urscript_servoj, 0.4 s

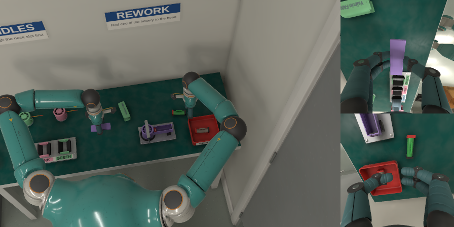R joints 110 61 -96 81 105 -75 31, 572 -234 897, -1 0 -100, 99 16 -1, 15, tips 0 -17 129, 12 15 131, -12 16 131. L joints 109 64 -84 116 -82 80 -88, 430 139 924, 0 0 -100, -96 -29 0, 22, tips 0 19 144, 12 -20 145, -12 -20 146. Torso joints 437. Base. Camera -318 -262 2429, 49 6 -87, 12 -99 0
servoj([1.9269, 1.0584, -1.6832, 1.4151, 1.8362, -1.3124, 0.5494]) # right
rq_move(224) # right
set_thumb([0.000, -0.017, 0.129]) # right
set_index([0.012, 0.015, 0.131]) # right
set_middle([-0.012, 0.016, 0.131]) # right
servoj([1.8996, 1.1145, -1.4656, 2.0326, -1.4385, 1.3935, -1.5329]) # left
rq_move(210) # left
set_thumb([0.000, 0.019, 0.144]) # left
set_index([0.012, -0.020, 0.145]) # left
set_middle([-0.012, -0.020, 0.146]) # left
set_torso([0.437])
set_base([0.000, 0.000, 0.0000])

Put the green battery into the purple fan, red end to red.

servoj([1.8860, 0.8681, -1.6622, 1.2053, 1.8239, -1.3048, 0.5550]) # right
set_index([0.012, 0.016, 0.131]) # right
set_middle([-0.012, 0.017, 0.131]) # right
rq_move(240) # left
set_thumb([0.000, -0.016, 0.125]) # left
set_index([0.012, 0.012, 0.130]) # left
set_middle([-0.012, 0.012, 0.130]) # left
set_base([0.000, 0.000, -0.0001])
